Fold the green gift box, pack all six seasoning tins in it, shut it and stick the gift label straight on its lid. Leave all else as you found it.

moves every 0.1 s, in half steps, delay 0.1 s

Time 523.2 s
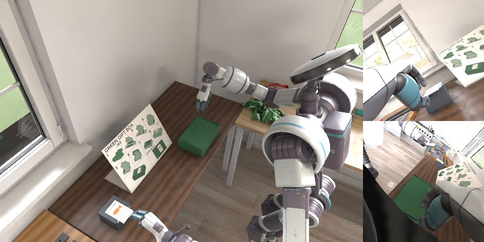C543 R541793595504600506448507415026t521534653i530581654m506581654e650780604 L457808414432562539553579469030t522467653i530417654m506417655e608777337

L487512510
L473522519
L463524525
L462524526
L463516525
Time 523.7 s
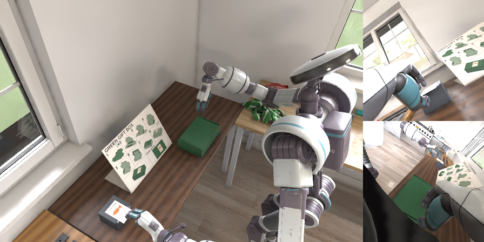C543 R541793595504600506448507415026t521534653i530581654m506581654e650780604 L450812418432562539553579469030t522467653i530417654m506417655e603781340

L468506521
L471502518
L472500516
L483500509
L495500504
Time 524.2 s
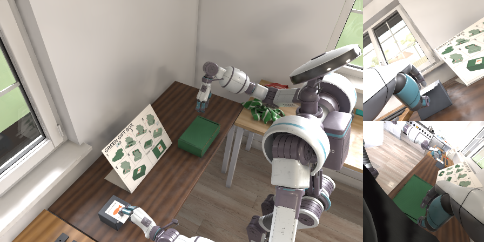C543 R541793595504600506448507415026t521534653i530581654m506581654e650780604 L442814423432562539553579469030t522467653i530417654m506417655e594785345

hold
hold
hold
Lt500498500m500502500
Lt500495500i500504501m500505500
Lm500505500
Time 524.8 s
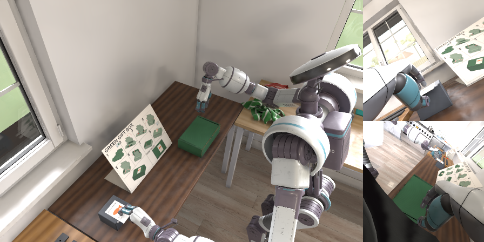C543 R541793595504600506448507415026t521534653i530581654m506581654e650780604 L442814423432562539554579469029t522467653i530417654m506418655e593785345

Lt500495500i500505500m500505500
Lt500496500i500506500m500505500
Lt499496500i500507500m500505500
Lt499496500i500506500m500506500
Lt500495500i500507500m500506500
